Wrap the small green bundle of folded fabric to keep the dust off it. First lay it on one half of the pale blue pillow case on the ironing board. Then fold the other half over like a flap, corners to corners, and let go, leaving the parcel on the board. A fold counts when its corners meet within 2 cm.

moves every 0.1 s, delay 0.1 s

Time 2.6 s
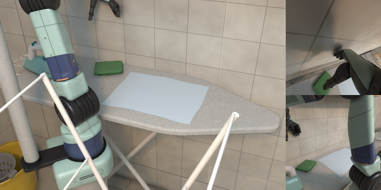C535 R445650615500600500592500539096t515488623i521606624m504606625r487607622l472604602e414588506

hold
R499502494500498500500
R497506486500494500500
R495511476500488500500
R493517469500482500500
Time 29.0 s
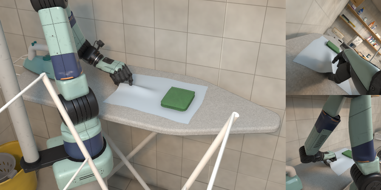C535 R469699551537592484585460465017t515524624i516568625m506543573r490541565l478539558e421588508

Rt500493502i499509502m500500502r500500502l500500502
Rr500500502l500500502
Rt500495501
Rt500504500i500497500
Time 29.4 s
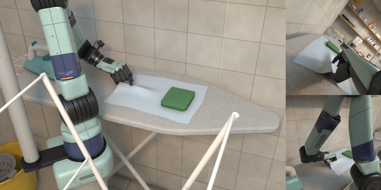C535 R469699551537592485585460465022t515522625i515573626m506543574r490540566l479539559e421588508

Rt500508500i500494500
R499500501i500494500
R498500501t500506500i500494500
R497500501t500505500i500494500
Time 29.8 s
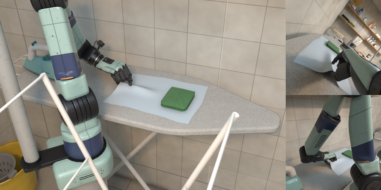C535 R469699551537592484585460465012t515528625i515567626m507543574r490540566l479539559e421588508

R497500501t499505500i500494500
R497500501t499505500i500493500
R497500502t500505500i501493500
Rt500506500i501493500
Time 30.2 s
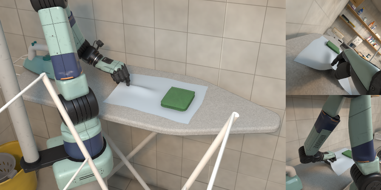C535 R468699551537591484585460465002t515534625i516559626m507543574r490540566l479539559e420588508

R498500501t500506499i501493499
Rt500506500i501493499
Rt500506500i501493498
Rt500507499
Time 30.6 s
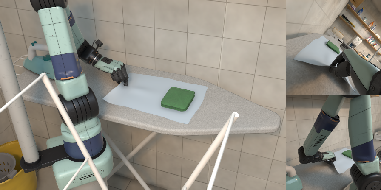C535 R468699552537591484585460465000t515539625i516555626m507543574r490540566l479539559e420588508

Ri501495499
Rt502516494i503483494m500500498r500500498l500500499
R500499500t503527487i505472487m500500497r500500497l500500497
R500496500t504534483i506466482m500500497l501500497
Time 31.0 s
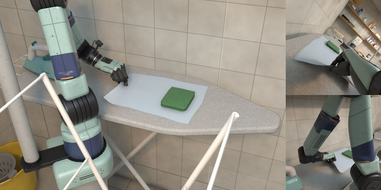C535 R468699552537591484585460465000t515540626i517553626m507544573r490540565l479539559e420588508

R501492500m500500497r500500497l501501497
R502488499m500500497r500500497
R502489499m500500497r500500497l500500498
R502493499500501499500m500500497r500500497l500500498
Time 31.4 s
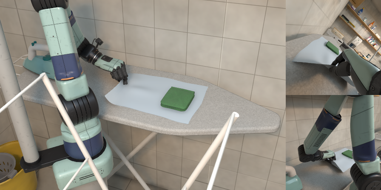C535 R468696552537592485585460465000t515540625i517552626m507544569r490540561l479540555e422587506

R501497500m500500497l500500498
Rm500500497r500501497l500501498
R500500500500500500500m500500497l500501498
R500500500
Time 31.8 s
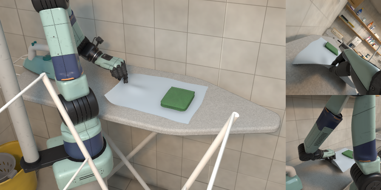C535 R468695551538591484584459465000t515540625i517552626m507544565r491541558l479540552e422587505

Rm500501498r499501499l500501499
hold
Rm500501499r499501499
R506498497r500502499
R515496493
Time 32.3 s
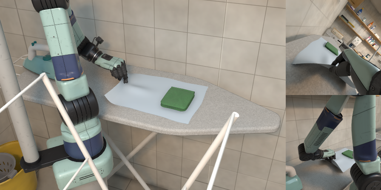C535 R468695551538591484584459465000t515540625i517552626m507545563r490542556l478541551e422587505

R526494489
R534493485
R539493483501500501500
R541493482
